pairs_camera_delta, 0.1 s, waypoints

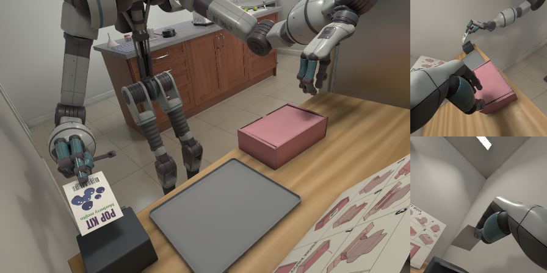R -251 88 510, 52 52 -68, -7 -77 -64, 0, tips 22 51 153, 25 66 155, 9 55 79. L 324 -153 743, 12 83 54, 80 -40 44, 27, tips 21 -34 153, 30 -82 154, 6 -82 155. Base. Camera 1363, -14 -83 -54

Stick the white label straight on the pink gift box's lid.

R: position x=-6 y=-15 z=-3 rotation rx=-0.1 ry=+0.1 rz=-0.1 thumb thumb_x=+1 thumb_y=+8 thumb_z=-3 index index_x=+1 index_y=-9 index_z=-3 middle middle_x=+0 middle_y=-1 middle_z=+1 | L: position x=-1 y=+0 z=+1 rotation rx=-0.4 ry=+0.1 rz=+0.1 thumb thumb_x=+0 thumb_y=+0 thumb_z=+0 index index_x=+0 index_y=+1 index_z=+1 middle middle_x=+0 middle_y=+0 middle_z=+0 | base forward=+0 left=+1 turn_left=+0.0
